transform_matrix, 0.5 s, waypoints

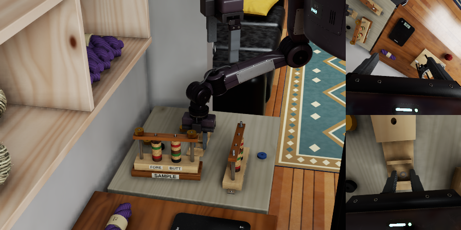R 395 -281 16, 0 0 -100, -85 53 0, 28. L 503 175 586, 0 0 -100, 0 100 0, 110. Base. Camera 902 1121 1014, -25 -83 -50, -95 31 -4
right matrix: -0.533 -0.846 0.004 0.395 -0.846 0.533 0.001 -0.281 -0.003 -0.002 -1.000 0.016; gripper: 0.028
left matrix: -1.000 0.001 0.000 0.503 0.001 1.000 0.000 0.175 0.000 0.000 -1.000 0.586; gripper: 0.110
base: 0.000 0.000 0.000

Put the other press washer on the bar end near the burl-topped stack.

right matrix: -0.533 -0.846 0.002 0.394 -0.846 0.533 0.001 -0.280 -0.001 -0.001 -1.000 0.014; gripper: 0.024
left matrix: -1.000 0.001 -0.001 0.504 0.001 1.000 0.000 0.175 0.001 0.000 -1.000 0.586
